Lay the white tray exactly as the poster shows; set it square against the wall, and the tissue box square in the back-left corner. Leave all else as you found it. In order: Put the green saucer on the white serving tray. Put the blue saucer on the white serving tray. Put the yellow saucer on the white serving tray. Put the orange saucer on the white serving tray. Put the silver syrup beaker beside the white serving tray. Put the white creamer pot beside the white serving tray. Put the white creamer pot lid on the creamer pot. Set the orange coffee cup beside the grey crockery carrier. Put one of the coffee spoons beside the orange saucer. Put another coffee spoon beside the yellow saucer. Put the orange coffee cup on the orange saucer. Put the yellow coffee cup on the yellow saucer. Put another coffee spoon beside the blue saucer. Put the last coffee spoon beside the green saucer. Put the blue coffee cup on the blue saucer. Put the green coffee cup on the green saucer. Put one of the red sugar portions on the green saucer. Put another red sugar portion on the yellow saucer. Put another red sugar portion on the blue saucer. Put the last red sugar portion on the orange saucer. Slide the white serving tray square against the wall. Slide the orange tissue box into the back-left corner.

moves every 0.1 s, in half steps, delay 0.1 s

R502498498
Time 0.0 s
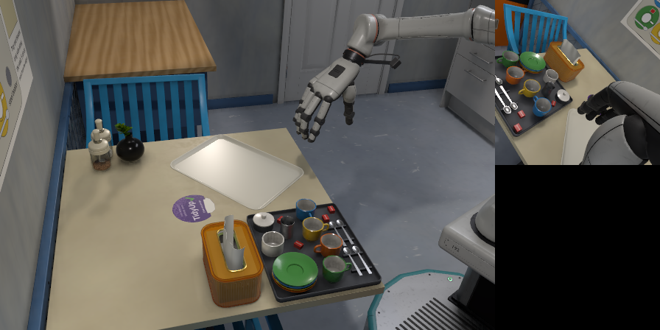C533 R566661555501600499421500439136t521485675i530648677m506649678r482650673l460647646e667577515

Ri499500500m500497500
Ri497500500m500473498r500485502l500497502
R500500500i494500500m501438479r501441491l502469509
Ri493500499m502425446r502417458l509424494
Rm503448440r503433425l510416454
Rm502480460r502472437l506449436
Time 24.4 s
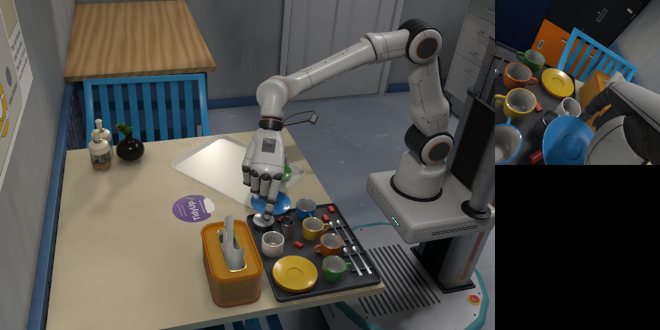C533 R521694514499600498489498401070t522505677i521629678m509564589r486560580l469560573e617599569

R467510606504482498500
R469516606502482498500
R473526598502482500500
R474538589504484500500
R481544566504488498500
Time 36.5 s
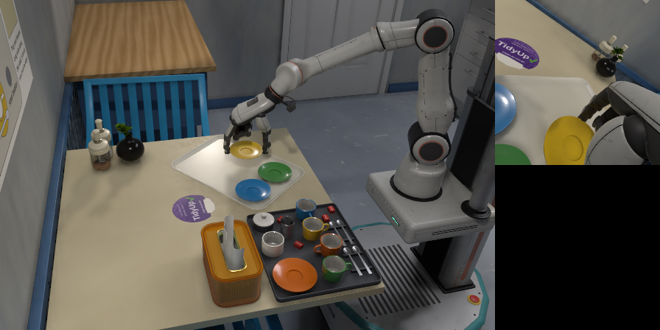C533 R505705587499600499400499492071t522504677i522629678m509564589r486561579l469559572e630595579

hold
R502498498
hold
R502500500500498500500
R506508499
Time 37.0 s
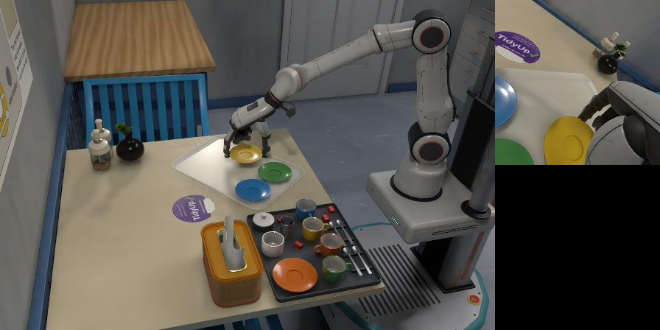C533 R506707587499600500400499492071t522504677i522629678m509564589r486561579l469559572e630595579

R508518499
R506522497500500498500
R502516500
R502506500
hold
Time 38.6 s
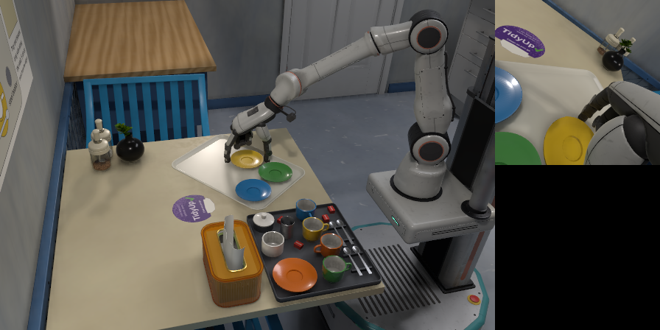C533 R507711587500600500400500491078t522499677i522634678m509564589r486561579l469559572e628596579

hold
R502496500
R504472498r501500500l499500500
R505446491t500501500m500500501r501500501l499500501
R509430471500504502500m500499507r501496504l499500504
R516434446500508500500t499501500m500499508r499497509l502497507
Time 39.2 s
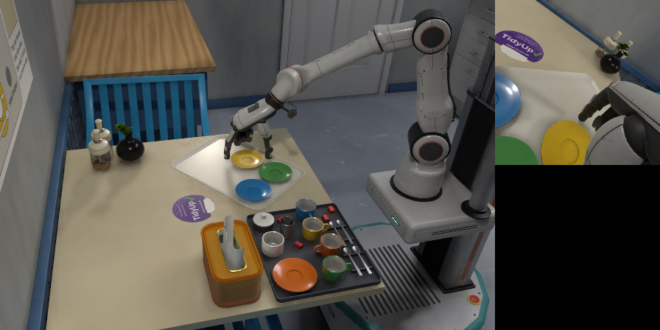C533 R507704585499600500400499491080t522497677i522635678m509563590r487560580l468559573e634594577

R522446423500510500500t499500500m500500509r499499506l501498504
R524462409498512500500i499501500m500500508r499499504l502497505
R525476401498514500500m500499507r500500503l501499506
R527484396500514500500l501498504
R527490398500514500500r500500503l501500503
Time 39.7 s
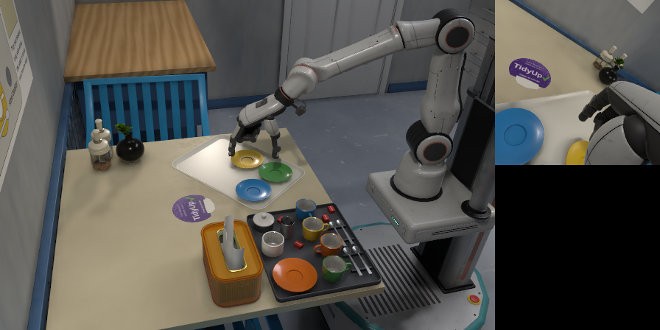C533 R513693562498600500400498503080t521498677i521636678m509562604r486557589l470555583e645593574

R527494398498514500500m500500501r500500503
R527496396498514500500r500500503
R525498397498514500500
R525500397498514498500
R527500396498514498500
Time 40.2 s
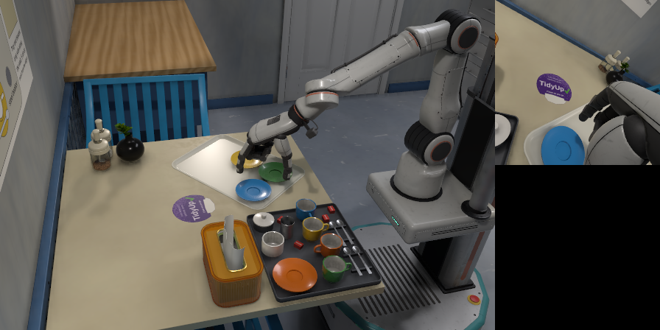C533 R520692534497600501401497516079t521498677i521636678m509562605r486557593l470555585e644593572

R527500396498514500500
R527498398498514500500
R527500398498514498500
R527500398498512498500
R527500396498512498500
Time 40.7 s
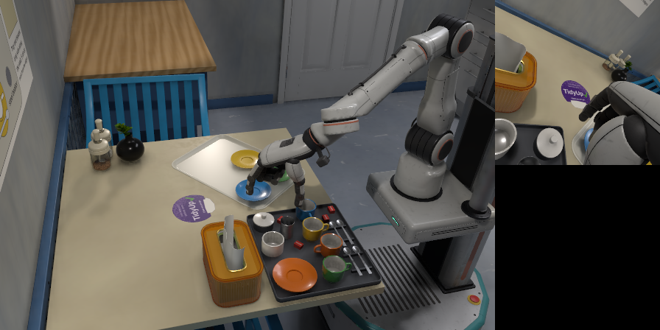C533 R527692506497600501405497530079t521498677i521636678m509562605r486557593l470555585e636595563

R527500398498514498500
R527500398498514500500
R525498399498512500500
R527498398498512498500
R525500403498512498500
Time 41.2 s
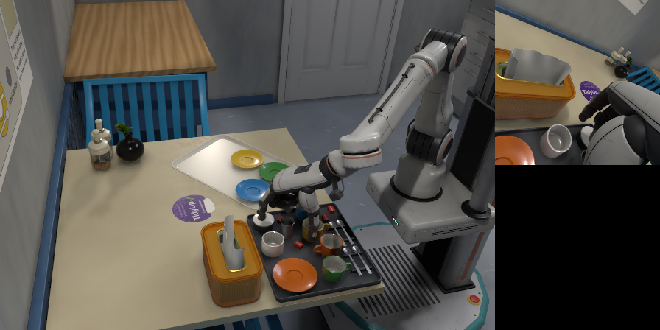C533 R534692477496600501409496542079t521498677i521636678m509562605r486557593l470555585e628601545

R521508417498512500500
R517520436500508500500
R510542463500504498500
R504560483498502498500
R500558496
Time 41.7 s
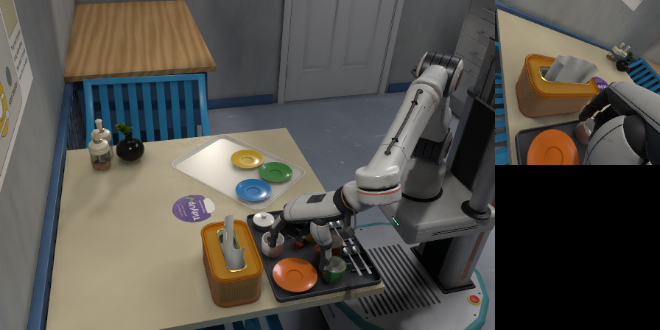C533 R538697460497600502413496550079t521498677i521636678m509562605r486557593l470555585e624608533

R500546502
R500522504
hold
hold
hold
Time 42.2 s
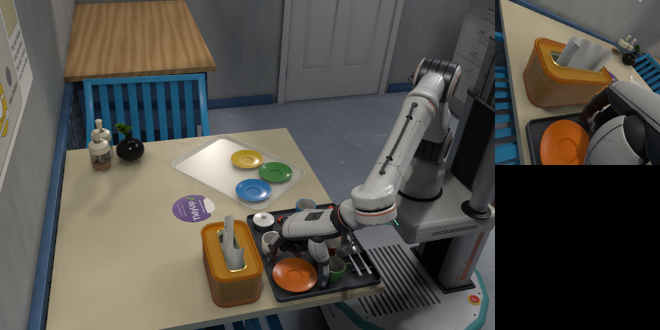C533 R538707459497600501413497550079t521498677i521636678m509562605r486557593l470555585e622610531

R498512504
R498524504
R498528504
R500518502
R502512502
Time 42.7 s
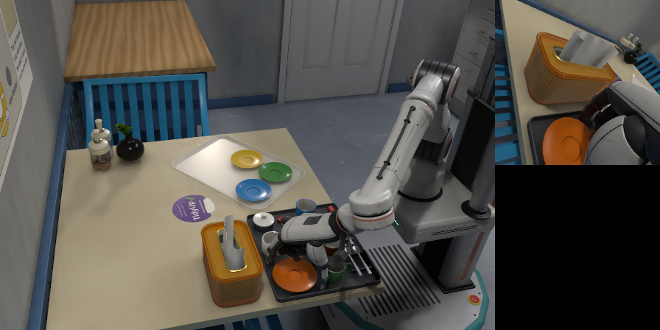C533 R538711460497600501413497550080t521497677i521636678m509562605r486557593l470555585e621611530

hold
hold
Rt501500500
Rt501502500i500498500
Rt501508500i500492500
Rt501512500i500488500
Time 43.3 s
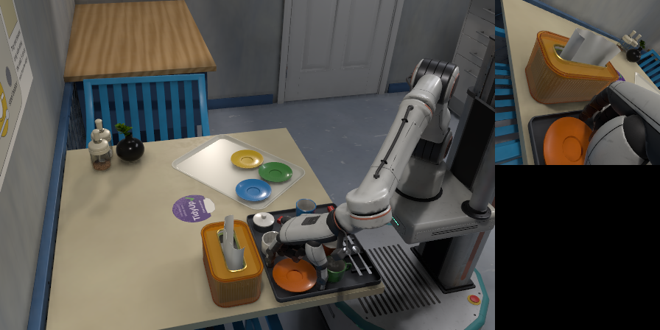C533 R538711459499600499413499550079t520498676i521634678m509562605r486557593l470555585e621611530

Rt501503500i500499500
Rt501509501i501496501m500500498r500500498l500500498
R500508504t501514502i501491501m500499495r500500496l501500496
Rt501516502i501488501r500500496
Rt501517501m500500495r500500496l501501496
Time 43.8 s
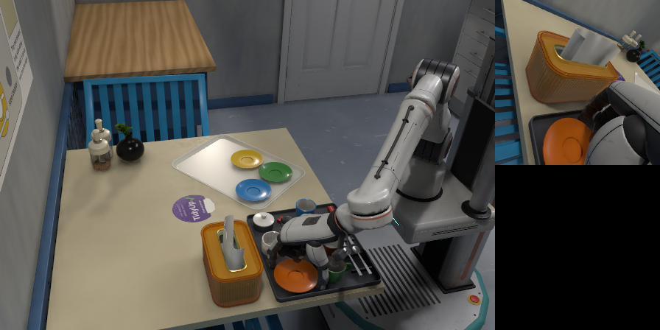C533 R538711459499600500413499550074t520499676i521628678m509561602r486557590l470555582e621610530

R500502504m500500495r500500496l501501496
R501474506m500500496r500501496
R499440510i500489500m500500496r500501496l500501497
R492414521502504502500m500500496r499501496l500501497
R484418540502510502500m500500496r499501496l500501497
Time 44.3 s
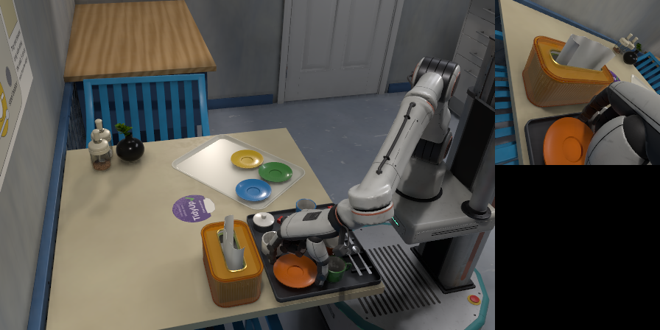C533 R537703461498600501414498550072t521502676i521629678m509561595r487558584l470557576e623608533

R473436561500514502500m500501497l500501497
R463454581500518500500
R456472595500520500500m500502498r500502499l500501498
R456486597500520500500
R456494597502522500500
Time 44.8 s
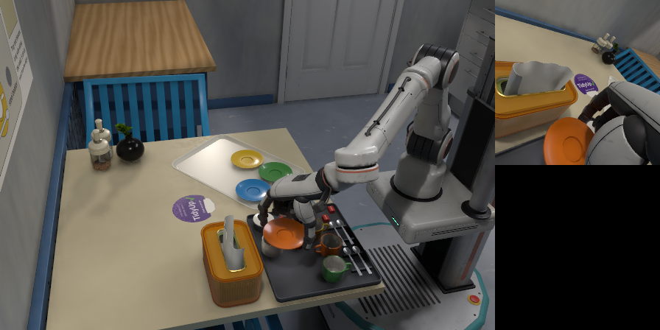C533 R528690480497600501422497562073t521502676i521629678m509563590r486559580l469559572e622604543

R454496598502522500500m500501499r499502499
R455496600502522500500
R455496600502522502500
R454496598502520502500
R455496600502520502500
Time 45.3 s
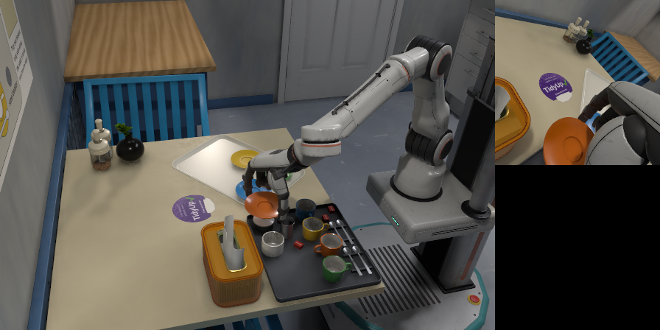C533 R517690503498600501435498576074t521502676i521629678m509564589r485561579l469559572e620603548

R454496598500522500500
R456496597500522500500
R456496597502520502500
R455498600502520502500
R454504596502522502500
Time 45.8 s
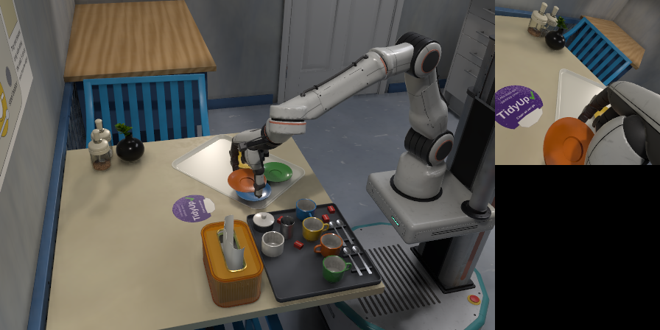C533 R504689532498600502452498588074t521502676i521629678m509564589r485561579l469559572e613603555

R454508598502522502500
R458516593502520502500
R460524591500520502500
R464538576500516500500
R472548559502512502500
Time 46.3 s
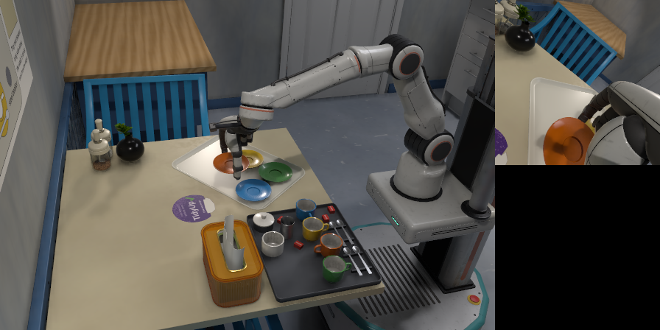C533 R492694557499600502470498595073t521502676i521629678m509564589r485561579l469559572e602608560

R484548536502508502500
R494540515
R498522502
R502506500
hold
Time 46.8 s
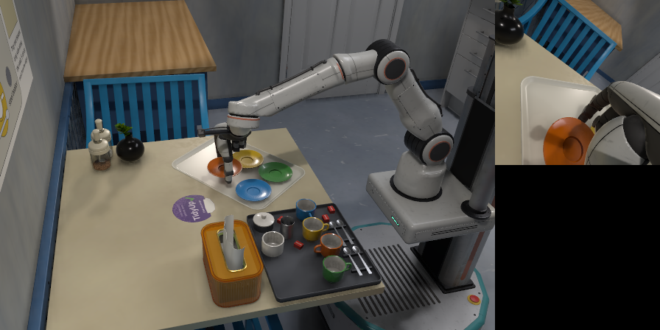C533 R488705564499600502474497597073t521502676i521629678m509564589r485561579l469559572e598611560

hold
hold
hold
R502498500
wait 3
R502516504
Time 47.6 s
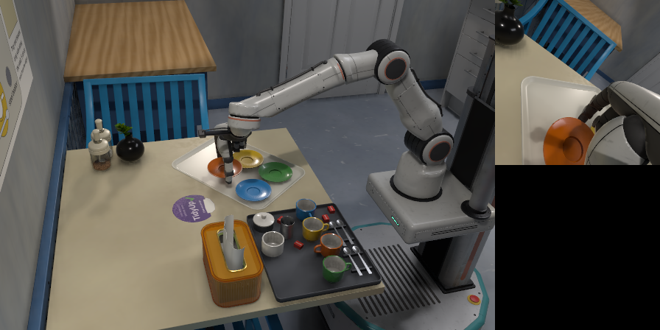C533 R488704564499600503474497597073t521502676i521629678m509564589r485561579l469559572e598611560

R503530508498500498500
R501532506
R500520502
R502512502
R502502502
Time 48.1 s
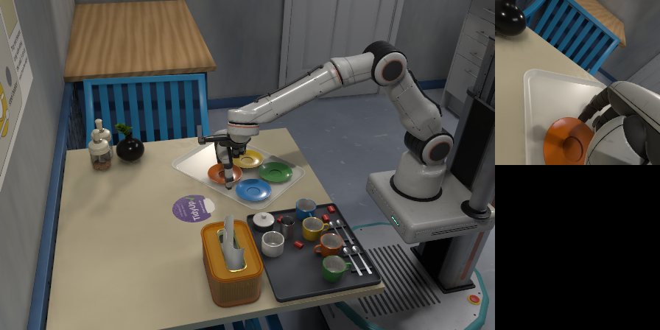C533 R489711565499600502474498597074t521502676i521629678m509564589r485561579l469559572e597612560

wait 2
Rt500507501i501494501
Rt501500500i500499500
Rt500499500i500501500
Rt500499500i500501500
Rt500498500i500502500
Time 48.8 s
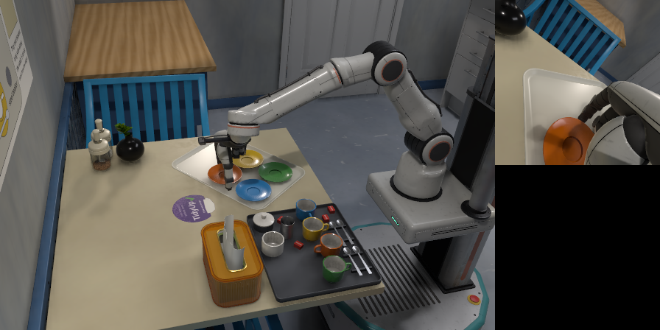C533 R489711565499600502474498597076t521500676i521631678m509564589r485561579l469559572e597612560

Rt500498500i500503500
Rt500497500i500504500m500498506r500497504l501498505
Rt500499500m500497510r501496505l500498504
Rm500498511r500498508l501498508
Rm500500509r500499505l501499505
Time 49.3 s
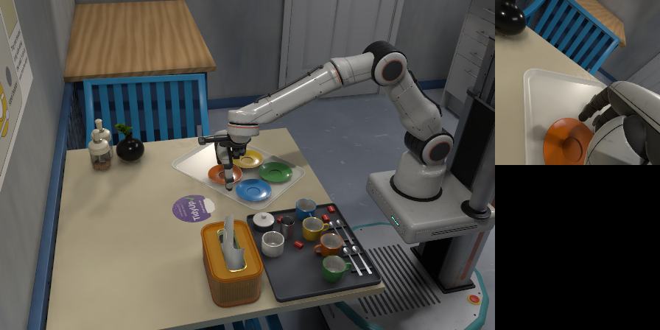C533 R489711565499600502474498597080t521497676i521635678m509561597r486558584l469557576e597612560

R502492500m500501506
R502478500r500500503l500500502
R502466502r500500503l500500502
R502462502m500500501r500500503l500500502
R500470502r500500503l501500502
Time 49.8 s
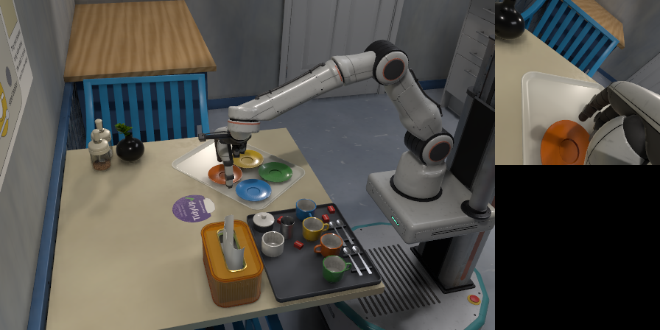C533 R489706565499600502474498597080t521497676i521635678m509562605r486557591l469556582e598611560

hold
Rr500500502l501499502
hold
hold
R509476489t500507500i500494500
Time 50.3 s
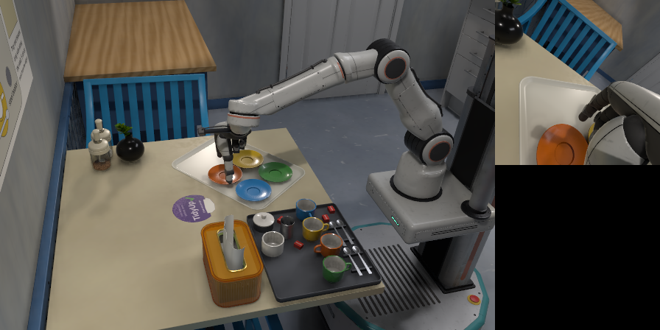C533 R489704565499600502474498597080t521497676i521635678m509562605r486557594l470555585e598611561

R519458476t500513500i500488500
R537454452498500500500t500513500i500488500
R553468430t500513500i500488500
R561478415t500511500i500488498
R563486413t500511496i500488492
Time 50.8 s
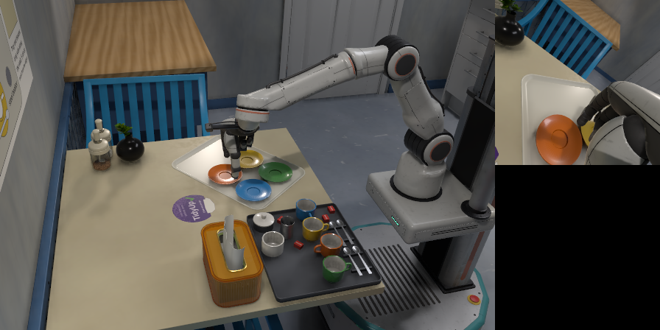C533 R497695552499600501474499597055t521514676i521619678m509562605r486557594l470555585e607606557

R563492413t500509491i501488484
R563494413t501510483i502488482
R563498415498500496500t501506487i502491488
R563498415t501503491i501497495
R563498413t501506494i499501501
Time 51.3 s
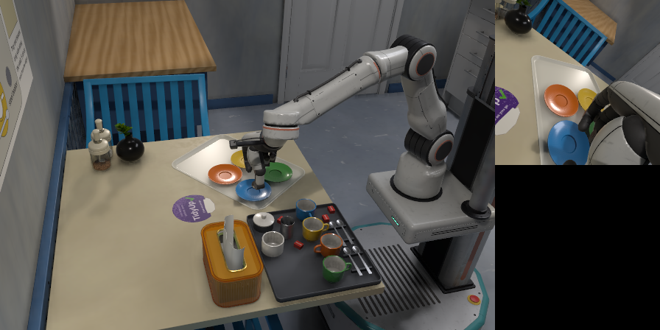C533 R514694529499600501474499597029t523530660i524598657m509562605r486557594l470555585e613604551

R563498413498500498500t501508495i498505508m500500499r500500499l500500499
R563500413t500500498i500499499m499500500r500500499l500501500
R563500413t500496502i500501499r499500500
R556504423t500500499i501496494m500500499r500500499l500500499
R546510441496500496500t500502499i500501498m500500501r500500501l500499500
